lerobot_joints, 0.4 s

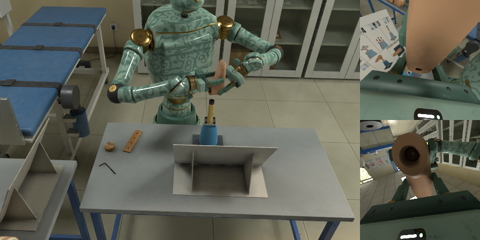R joints 64 41 -55 113 139 -39 -46, 459 7 1109, 2 100 0, -100 2 0, 57. L joints 77 41 -64 112 122 -61 -14, 458 6 1046, -1 -87 -50, -100 0 1, 59. Torso joints 283. Base. Camera 1544 -666 1868, -71 32 -62, 40 92 1
{"right_j1.pos": 64.0, "right_j2.pos": 41.0, "right_j3.pos": -54.9, "right_j4.pos": 113.2, "right_j5.pos": 138.7, "right_j6.pos": -38.7, "right_j7.pos": -45.6, "right_grip.pos": 52, "left_j1.pos": 77.2, "left_j2.pos": 41.4, "left_j3.pos": -64.0, "left_j4.pos": 112.4, "left_j5.pos": 122.0, "left_j6.pos": -60.6, "left_j7.pos": -14.3, "left_grip.pos": 54, "t1.pos": 283.0, "forward.pos": 0.0, "left.pos": 0.0, "turn_left.pos": 0.0}

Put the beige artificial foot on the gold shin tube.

{"right_j1.pos": 63.9, "right_j2.pos": 40.9, "right_j3.pos": -54.9, "right_j4.pos": 113.0, "right_j5.pos": 138.8, "right_j6.pos": -38.8, "right_j7.pos": -45.7, "right_grip.pos": 82, "left_j1.pos": 77.2, "left_j2.pos": 41.4, "left_j3.pos": -64.0, "left_j4.pos": 112.4, "left_j5.pos": 122.0, "left_j6.pos": -60.6, "left_j7.pos": -14.3, "left_grip.pos": 44, "t1.pos": 283.0, "forward.pos": 0.1, "left.pos": 0.1, "turn_left.pos": 0.0}
